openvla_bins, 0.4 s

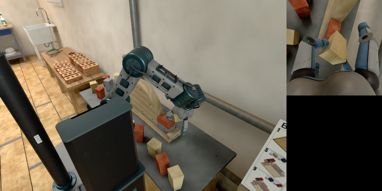R 186 110 938, -10 42 90, 97 -17 18, 51, tips 0 -34 156, 97 0 156, 0 36 157, -97 0 156. Base. Camera 821, -7 -83 -56

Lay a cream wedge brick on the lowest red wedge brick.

117 125 149 151 87 109 58 128 128 128 128 128 128 128 128 128 128 128 128 128 128 128
